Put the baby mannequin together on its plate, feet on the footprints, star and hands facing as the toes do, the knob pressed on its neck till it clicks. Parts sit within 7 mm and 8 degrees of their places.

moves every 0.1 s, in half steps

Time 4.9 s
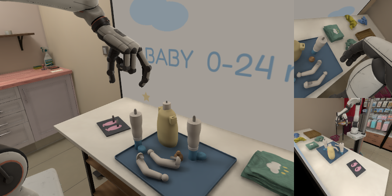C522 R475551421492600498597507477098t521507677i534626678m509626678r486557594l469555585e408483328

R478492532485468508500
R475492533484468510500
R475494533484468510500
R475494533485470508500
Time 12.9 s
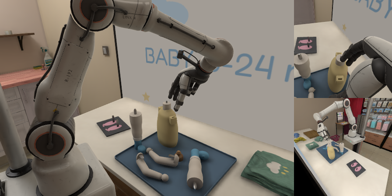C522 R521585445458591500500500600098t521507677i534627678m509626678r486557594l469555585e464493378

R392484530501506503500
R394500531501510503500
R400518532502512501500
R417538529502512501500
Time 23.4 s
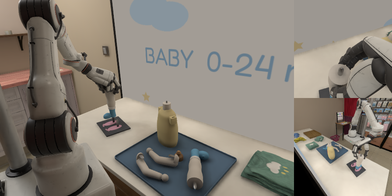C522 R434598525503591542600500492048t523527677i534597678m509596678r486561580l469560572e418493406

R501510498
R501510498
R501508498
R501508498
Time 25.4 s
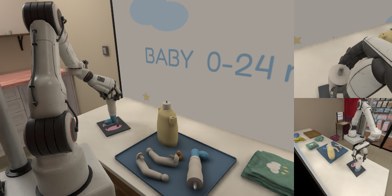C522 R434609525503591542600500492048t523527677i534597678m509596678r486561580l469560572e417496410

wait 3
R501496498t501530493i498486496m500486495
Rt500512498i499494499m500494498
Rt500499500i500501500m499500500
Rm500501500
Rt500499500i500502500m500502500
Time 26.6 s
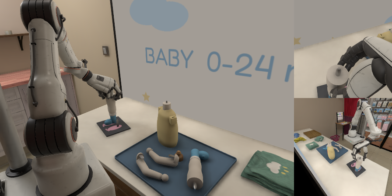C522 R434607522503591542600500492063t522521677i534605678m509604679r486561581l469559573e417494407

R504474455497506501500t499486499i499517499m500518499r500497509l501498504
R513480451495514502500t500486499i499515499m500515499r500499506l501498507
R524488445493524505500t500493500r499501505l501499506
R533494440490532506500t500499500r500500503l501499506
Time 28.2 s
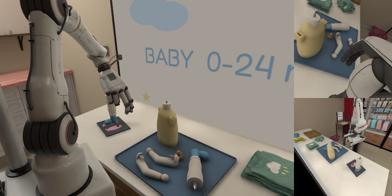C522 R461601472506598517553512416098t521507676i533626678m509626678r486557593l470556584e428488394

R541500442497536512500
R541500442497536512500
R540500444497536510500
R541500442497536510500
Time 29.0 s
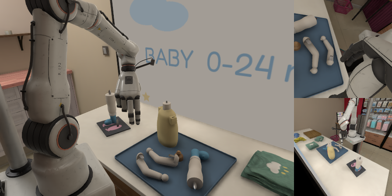C522 R479602449497599515498515401098t521507676i533626678m509626678r486557593l470556584e437487388

R540504444501536512500
R540504444502536510500
R542504445503536508500
R541506447505536509500
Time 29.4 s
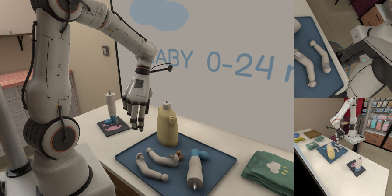C522 R486603438494598518473516405098t521507676i533626678m509626678r486557593l470556584e441487384

R540508448504534511500
R540510448504534511500
R540510448505536509500
R539510448505536507500
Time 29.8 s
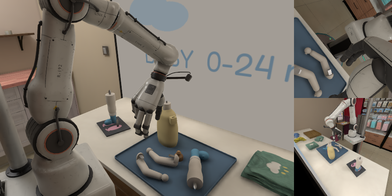C522 R497605427491596525444516419098t521507676i533626678m509626678r486557593l470556584e447487382

R538512449505536507500
R539514452505536507500
R540516453507534508500
R538516454507534508500
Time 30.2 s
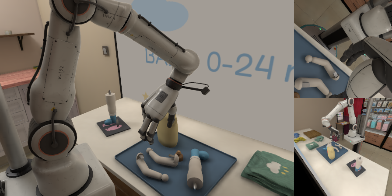C522 R506608417493594532423515438098t521507676i533626678m509626678r486557593l470556584e453489379

R538518454508536506500
R537518456509536504500
R537520456509536504500
R536522457509534504500
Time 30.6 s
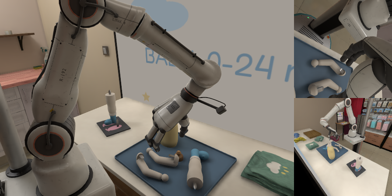C522 R514612408498592540408514462098t521507676i533626678m509626678r486557593l470556584e461491375

R535524459511536505500
R537524460512536503500
R537526460511536501500
R535528464511534501500
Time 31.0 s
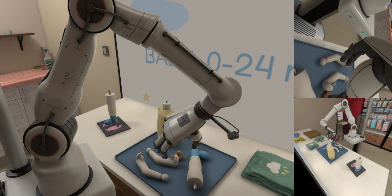C522 R523618399506588547401512490098t521507676i533626678m509626678r486557593l470556584e468494369

R535530464511534501500
R533530469511532501500
R529528476510528498500
R522526486508522497500
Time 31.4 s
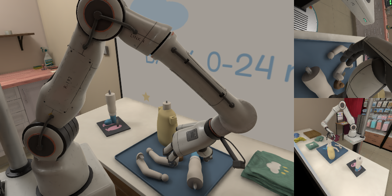C522 R532625393517584551402510515098t521507676i533626678m509626678r486557593l470556584e475498363

R513522495504514497500
R504512500501506498500
R500502500
hold
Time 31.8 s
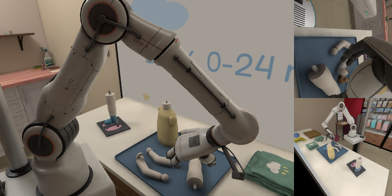C522 R534628392520583552403511521098t521507676i533626678m509626678r486557593l470556584e477499361

hold
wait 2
R496498503
hold
R496498503
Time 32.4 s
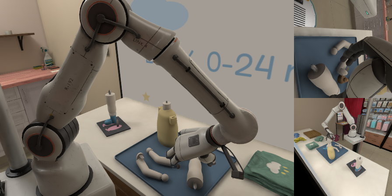C522 R534628393521583551403511521098t521507676i533626678m509626678r486557593l470556584e476499362

hold
hold
hold
R499512497499500497500t500507500i500493500m500494500
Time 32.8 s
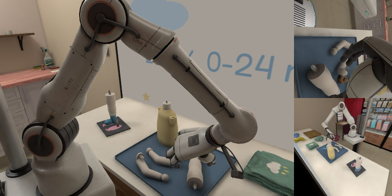C522 R534628393521583551403511521098t521507676i533626678m509626678r486557593l470556584e476499362

R499528497499500493500t500512500i500487500m500489500
R501540498500502491500t500502500i500498500m500499500
R504544502500502491500t500509500i500496501m500496500r500500499l501500499
R504548506499500493500t500501500i500497500r500500501l501500500
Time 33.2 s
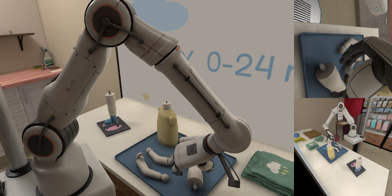C522 R535636393525582551404516522083t521515677i533619678m509620678r486557593l470556584e479501361

R506548510498500495500t500504500m500495500r500500501
R507538512t500503500
R506526512499500497500t501515499i500494500m500493499r500500497l500500498
R504514506t500502500i500499500m500499500r500500499l500499500
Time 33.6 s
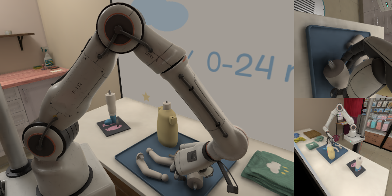C522 R537645396527582550404519522064t522526676i533611678m509612677r486557592l470556583e484505362

Rt500497500m500500501r500500501l500500501
R498498499
hold
Rt500503500i500498500m500497499
Rt500505500i500495500m500494499
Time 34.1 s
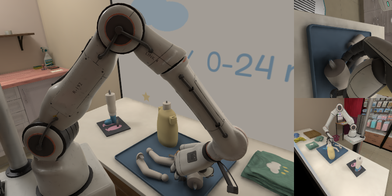C522 R537645395528582550404519522070t522521676i533612678m509613678r486557594l470556585e484505363

hold
Rt500504500i500496500m500495500
Rt500503500i500496500m500496500
Rt500503500i500496500m500496500
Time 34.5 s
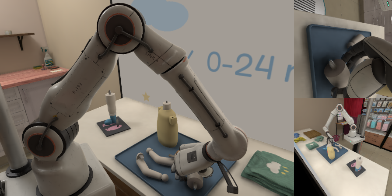C522 R537645395528582550404519522058t522526676i533606678m509606678r486557594l470556585e484505363

Rt499503500i500496500m500496500
Rt499504500i500496500m500496500
Rt500504500i500496500m500496500
Rt500499500i500501500m500500501
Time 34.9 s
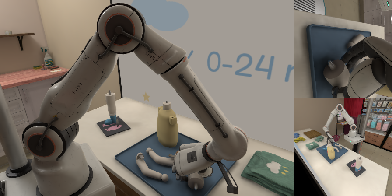C522 R537645395528582550404519522052t521529677i533602678m509601678r486557594l470556585e484505363

Rt501511498i500496499m500496499r500500498l500500498
Rt502523495i499490498m500491497r500500496l500500496
Rt502531492i499485497m500486495r500500496l501500496
Rt502529493r500500496l501501496
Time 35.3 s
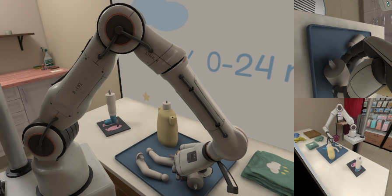C522 R537645395528582550404519522049t521532676i534602678m509601678r486557590l470556581e484505363

Rt502530493i498484497m499484495r500500496l501501496
Rr500500496
Rr499501496l500501497
R497494501r499501496l500501497
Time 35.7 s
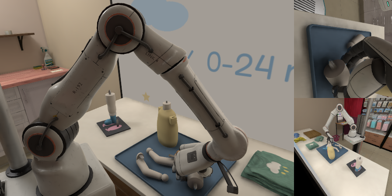C522 R537645395528582550404519522048t521532676i533602678m509601678r486558585l470557576e484505363

R497478501
R498458499500498500500m500485495r500501496l500501497
R499446502498488499500
R497442505495478497500
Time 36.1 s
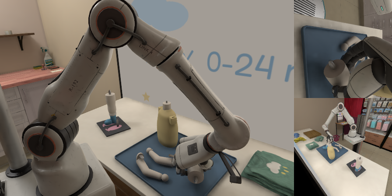C522 R537636396525582551403520516048t521532676i533602678m509601678r486559581l469559573e480501363

R498446508492468498500r500502498l500501499
R499452511490460497500
R498458513491456496500
R498462514491456496500
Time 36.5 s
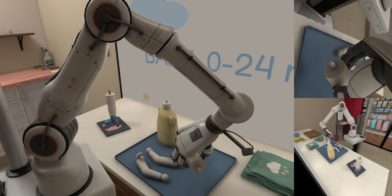C522 R536626398513585551404523485048t521532676i533602678m509601678r486560579l469560572e476499368

R496464513489458495500
R496468513490458493500
R495470515493456492500
R495470515493458492500
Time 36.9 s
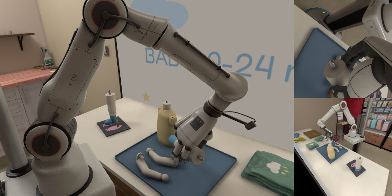C522 R534620401501588547415526454048t521532676i533602678m509601678r486560579l469560572e473497373

R495470515491458491500
R493472514493458492500
R493472514494458490500
R493474514494458490500
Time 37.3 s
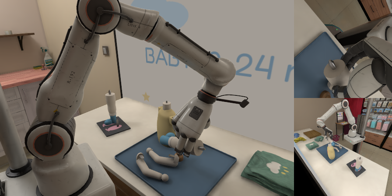C522 R533614404494591541436528428048t521532676i533602678m509601678r486560579l469560572e468495377

R492474516496458489500
R492474516496458489500
R490474515496458489500
R490476515499460488500
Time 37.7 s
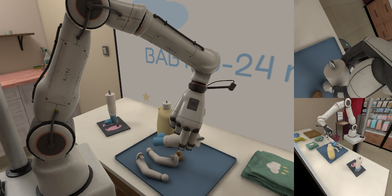C522 R531609407489593536465530411048t521532676i533602678m509601678r486560579l469560572e461491379

R490474515499460488500
R490474517499460488500
R490474517502458487500
R488476516502458487500
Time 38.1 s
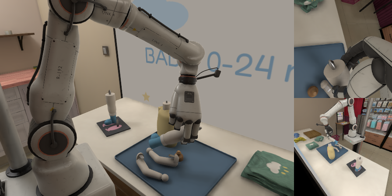C522 R529604411487594532498532405048t521532676i533602678m509601678r486560579l469560572e451488378

R488474516502460487500
R489474519503460488500
R489476519503458488500
R486476520506458487500
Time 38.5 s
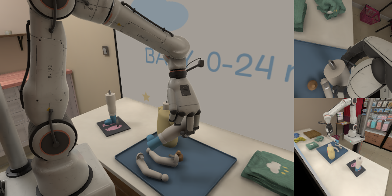C522 R527600415486594530526533409048t521532676i533602678m509601678r486560579l469560572e441485375

R483476521506460487500
R483476521506460487500
R484476523508460488500
R484476523510460489500
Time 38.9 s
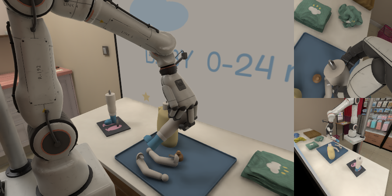C522 R523594421485594530559533427048t521532676i533602678m509601678r486560579l469560572e431483369

R482478524510458489500
R479480525511460490500
R477480529512460488500
R476480531514460489500
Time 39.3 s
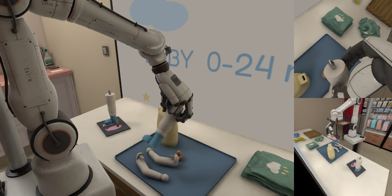C522 R518590427483593533582532452048t521532676i533602678m509601678r486560579l469560572e422483362

R475480533513460491500
R474482536515460492500
R469484541517460493500
R467486542519462493500
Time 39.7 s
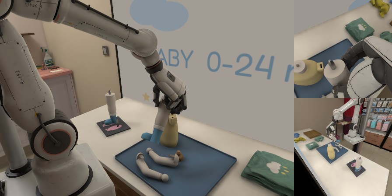C522 R512587436478591537594529482048t521532676i533602678m509601678r486560579l469560572e415484357

R462488546519462493500
R458490551520462494500
R453492555522462495500
R453496557521464497500
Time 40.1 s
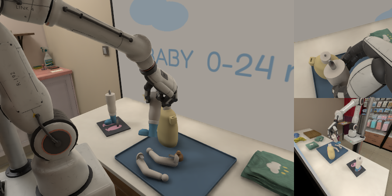C522 R502585448471586542596525514048t521532676i533602678m509601678r486560579l469560572e411485354

R449498560521468499500
R445500564521470499500
R442502565522470500500
R438506568521472501500
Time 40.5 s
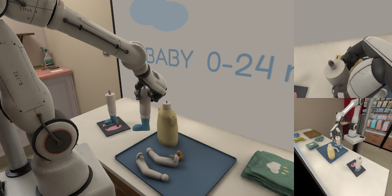C522 R491585460464582545591520537048t521532676i533602678m509601678r486560579l469560572e413485355

R438508568521474501500
R437510570522476504500
R437512572522478504500
R434514573521478503500
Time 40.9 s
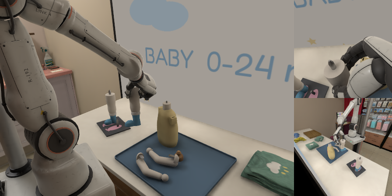C522 R477587476455575548582514556048t521532676i533602678m509601678r486560579l469560572e420484359

R432514572520480505500
R430514575521480508500t504530493i499485497m499484495r499501500
R429518579521480508500
R424522583522482506500
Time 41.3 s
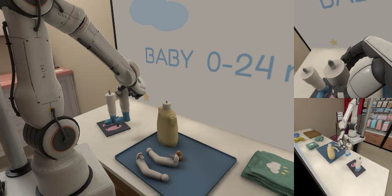C522 R459592494444567549570507571048t522532676i534602678m509601678r485561580l469560572e429483369

R424524583521484508500
R428526576519486507500
R445524558514490507500
R465520536511494505500
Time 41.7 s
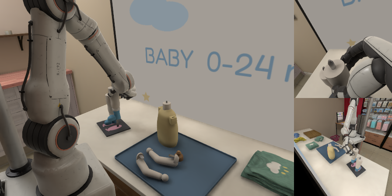C522 R444598509436559549562502578048t522531676i534602678m509601678r485561580l469560572e436486385

R485508517
hold
hold
hold
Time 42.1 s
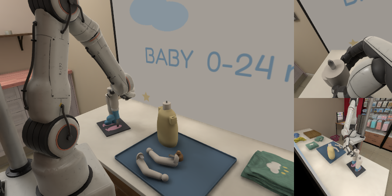C522 R443598510436558550562501579048t522531676i534602678m509601678r485561580l469560572e437487389

R501498498502500501500
hold
R502500496501502503500
R504504495501504503500
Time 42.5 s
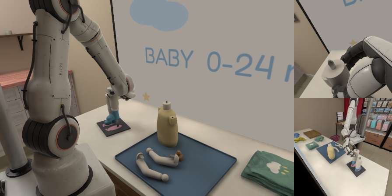C522 R443599510435557551562501578048t522531676i534602678m509601678r485561580l469560572e438487389

R504508495502506501500
R502508496
R502508496
R502508496
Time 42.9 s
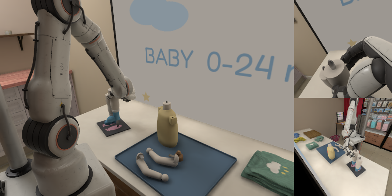C522 R444601510437556553564500577048t522531676i534602678m509601678r485561580l469560572e438488390

R502508496
R499508497
R499498497
hold
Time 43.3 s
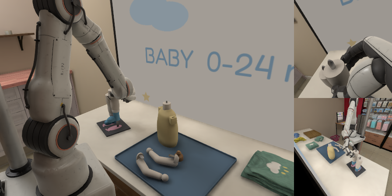C522 R444602510437556553564500577048t522531677i534602678m509600678r485561580l469560572e439488391

hold
Rt501530492
hold
hold
hold
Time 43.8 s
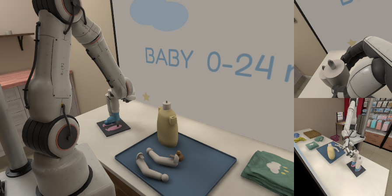C522 R444601510437556553564500577048t522532676i534602678m509601678r485561580l469560572e438488391

R502494496
R500490496
R500492496500502500500
R500498496
